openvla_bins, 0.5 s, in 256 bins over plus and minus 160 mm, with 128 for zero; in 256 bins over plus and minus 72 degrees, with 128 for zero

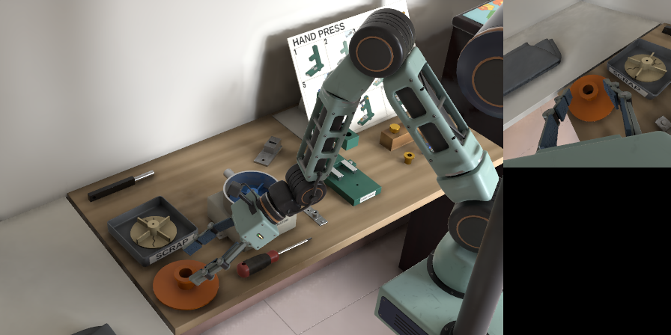R -113 193 1507, -78 57 24, -22 -61 76, 74. Base. Camera 1949, 3 -78 -63

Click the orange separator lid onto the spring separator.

113 147 139 128 128 128 117 128 128 128
